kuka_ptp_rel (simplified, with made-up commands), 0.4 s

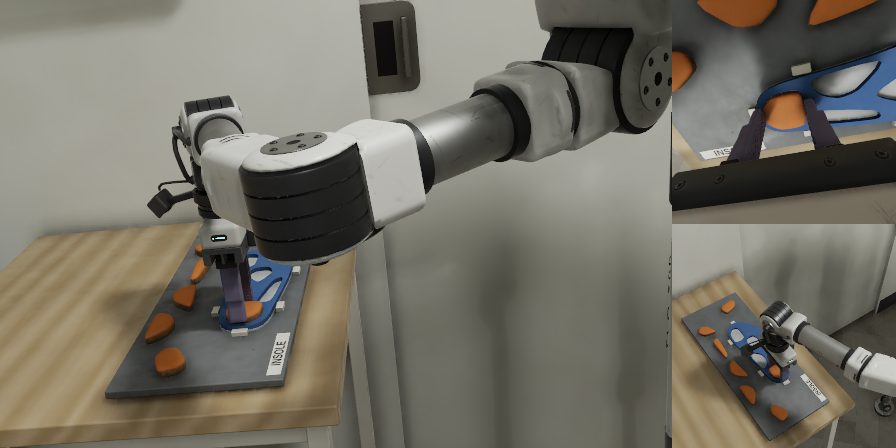R joints -75 86 93 117 95 89 -73, 658 125 38, 0 0 -100, 51 -86 0, 46. Torso joints 636. Base. Camera -34 846 471, 56 -76 -33, -82 -56 -11

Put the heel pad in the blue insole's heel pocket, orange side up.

PTP_REL {A1 -0.15, A2 -0.14, A3 0.27, A4 0.15, A5 0.33, A6 -0.28, A7 -0.02}
GRIP(55.9)
